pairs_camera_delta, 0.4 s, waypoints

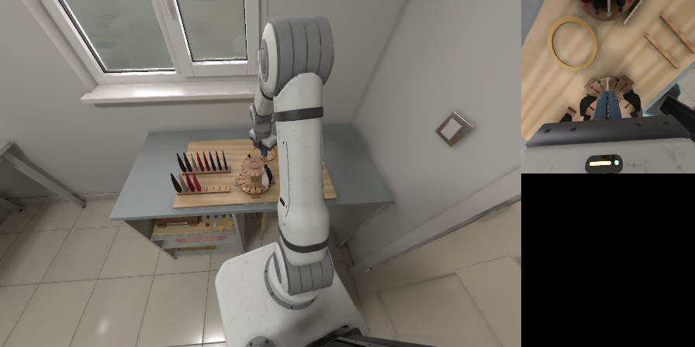R 16 -90 837, 6 56 83, 75 52 -41, 2. Base. Head -20 52. Camera 761, 0 -62 -78

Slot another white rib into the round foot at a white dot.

position x=-9 y=+16 z=+3 rotation rx=+3.9 ry=+2.1 rz=-2.4 grip=-2
